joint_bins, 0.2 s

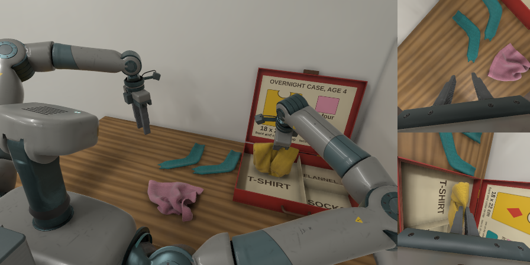R joints 131 66 -109 107 -92 75 -49, 652 -427 178, 59 1 -81, 81 1 59, 7. L joints 135 24 -115 95 127 -77 24, 586 85 181, 11 -8 -99, -60 -80 0, 49. Torso joints 457. Base. Camera -207 -337 651, 85 21 -48, 27 -96 6

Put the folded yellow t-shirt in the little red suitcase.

128 137 128 143 121 127 136 15 128 128 128 128 128 128 128 97 128 128 128 128
